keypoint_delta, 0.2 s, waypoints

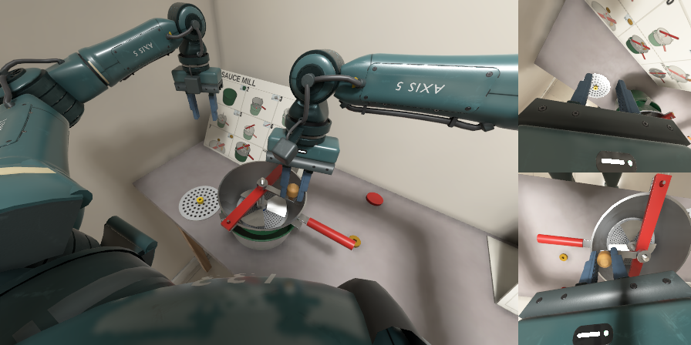R 66 290 237, -6 99 -15, -96 -1 29, 22. L -154 260 497, -2 100 0, 99 2 -12, 44. Base. Camera 479, 0 70 71, 100 0 0

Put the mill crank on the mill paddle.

R499500501517500493486500503 L500500500501500500501500500 B500500500
